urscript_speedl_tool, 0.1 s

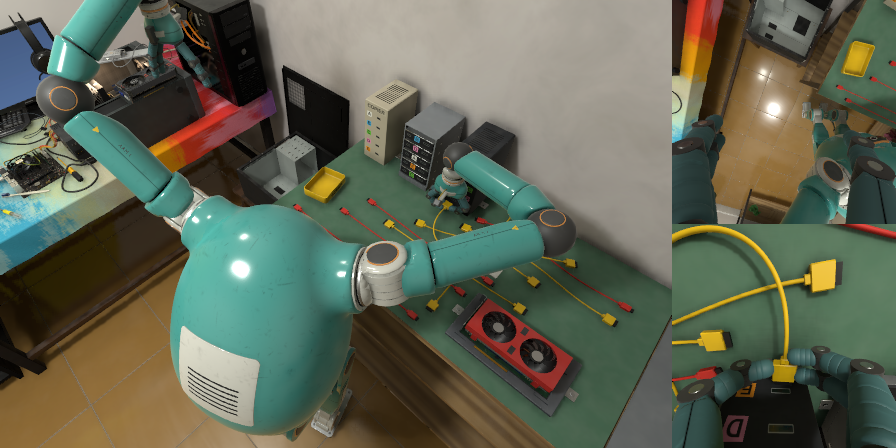R 292 893 750, 7 99 13, -81 -2 59, 15, tips 0 -18 130, 12 11 129, -12 17 131. L -401 502 867, 0 100 0, 91 0 -41, 126, tips 0 75 145, 12 -74 147, -12 -74 147. Base. Camera 1722, -3 79 62, 100 4 0

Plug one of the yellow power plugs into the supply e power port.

speedl(in_tool([-0.026, -0.001, 0.004, 0.14, -0.10, 0.08]), a=5) # right
rq_move(255) # right
set_thumb([0.000, 0.000, 0.000]) # right
set_index([0.000, 0.000, 0.000]) # right
set_middle([0.000, 0.000, 0.000]) # right
speedl(in_tool([0.000, 0.000, 0.000, 0.00, 0.00, 0.00]), a=5) # left
rq_move(0) # left
set_thumb([0.000, 0.000, 0.000]) # left
set_index([0.000, 0.000, 0.000]) # left
set_middle([0.000, 0.000, 0.000]) # left
set_base([0.000, 0.000, 0.00])
